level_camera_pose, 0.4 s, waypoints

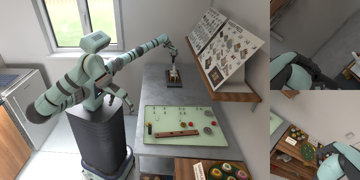R -75 437 513, 0 100 0, 90 0 -44, 81, tips 13 -10 103, 18 89 104, 3 90 105. L 351 682 1546, 2 100 -3, -100 2 9, 16, tips 13 -25 104, 20 -54 105, 5 -54 104. Base. Camera 874, -2 57 82, 100 4 0
R481609378500600500590500456081t500500500i500500500m500500500 L588671637502600497400502509016t500500500i500500500m500500500 B500500500

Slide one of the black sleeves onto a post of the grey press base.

R481609378500600500590501456081 L588678636502600497400502509002t500487496i499508498m500507497
